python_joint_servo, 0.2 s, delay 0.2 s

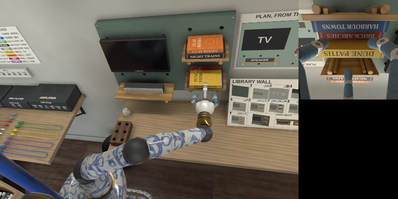R joints 90 51 36 81 -97 -55 -10, 514 -506 369, 100 0 -1, 0 87 50, 79, tips 0 -48 146, 41 24 147, -41 24 146. Torso joints 485. Base. Camera -260 -520 1186, 63 26 -73, 20 -96 -18
arm.servo_j([1.577, 0.885, 0.628, 1.422, -1.693, -0.952, -0.171])
arm.gripper.move(0.079)
arm.move_thumb(0.000, -0.048, 0.146)
arm.move_index(0.041, 0.024, 0.147)
arm.move_middle(-0.041, 0.024, 0.146)
torso.move(0.485)
base.move(0.000, 0.000, 0.000)

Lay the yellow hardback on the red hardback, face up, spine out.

arm.servo_j([1.603, 0.831, 0.658, 1.425, -1.712, -0.948, -0.124])
arm.gripper.move(0.080)
arm.move_index(0.041, 0.023, 0.147)
